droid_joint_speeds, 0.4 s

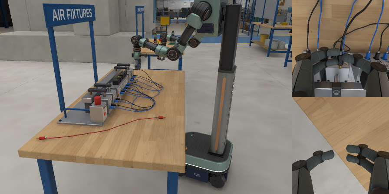R joints 26 16 74 29 -99 -82, 556 -305 91, 3 24 -97, 18 95 24, 23, tips 0 -21 129, 12 20 130, -12 20 131. L joints 24 -3 85 -3 -109 -73, 540 219 120, 0 0 -100, -29 96 0, 5, tips 0 12 129, 12 -9 130, -12 -11 130. Torso joints 821. Base. Camera -308 1774 584, 42 -83 -37, -90 -44 -1

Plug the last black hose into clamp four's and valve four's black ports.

[0.00, 0.00, 0.00, 0.00, 0.00, 0.00, 0.82, 0.000, 0.000, 0.000, 0.000, 0.000, 0.000, 0.000, 0.000, 0.000, -0.01, 0.00, -0.02, -0.08, 0.01, -0.03, 1.00, 0.000, 0.000, 0.000, 0.000, 0.000, 0.000, 0.000, 0.000, 0.000, 0.000, 0.000, -0.001, 0.000]
